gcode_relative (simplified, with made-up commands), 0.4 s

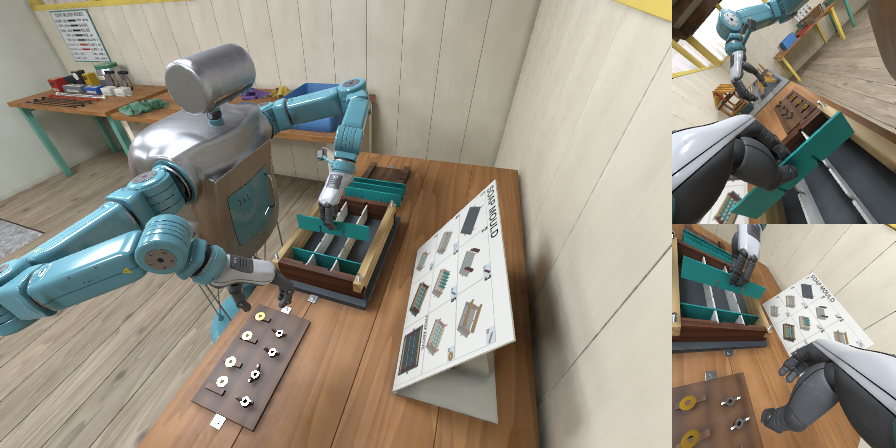R 424 -346 172, 0 0 -100, 82 57 0, 52, tips 15 13 124, 21 80 125, 4 80 125. L 438 -44 139, 0 -8 -100, 0 100 -8, 0, tips 15 -39 124, 20 -53 125, 5 -53 125. Base. Camera 726 -630 660, -33 71 -63, 93 37 -7

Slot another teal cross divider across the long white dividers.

T1 G91 G1 X0.0 Y0.0 Z0.0 A0.0 B0.0 C0.0 S51.9
T2 G91 G1 X0.2 Y-1.9 Z-4.5
